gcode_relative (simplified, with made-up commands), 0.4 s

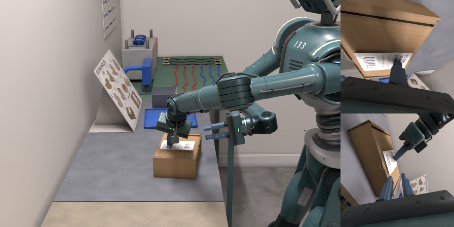R 390 -48 111, 98 -7 -20, 20 -3 98, 22. L 522 -25 89, 16 -53 -83, 95 -13 27, 0. Base. Camera 485 1471 727, 2 -94 -34, -100 -2 -2

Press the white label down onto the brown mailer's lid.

T1 G91 G1 X-1.1 Y-85.9 Z15.0 A-0.3 B2.8 C6.1 S41.7
T2 G91 G1 X-21.6 Y3.1 Z13.7
